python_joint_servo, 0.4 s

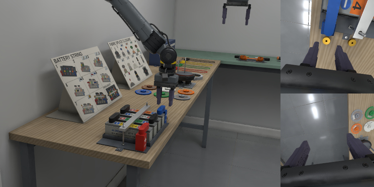R joints 118 -3 -124 118 -47 10 -153, 320 18 423, 0 0 -100, 0 100 0, 94. L joints -22 55 -75 108 14 -50 70, -15 253 86, 0 1 -100, 0 100 1, 42. Torso joints 769. Base. Camera -1301 -91 516, 90 32 -29, 34 -94 3
right.servo_j([2.058, -0.060, -2.158, 2.066, -0.820, 0.168, -2.671])
right.gripper.move(0.094)
left.servo_j([-0.381, 0.968, -1.305, 1.891, 0.248, -0.877, 1.228])
left.gripper.move(0.042)
torso.move(0.769)
base.move(0.000, 0.000, 0.000)

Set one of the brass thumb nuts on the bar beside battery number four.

left.servo_j([-0.358, 0.903, -1.275, 1.781, 0.178, -0.834, 1.256])
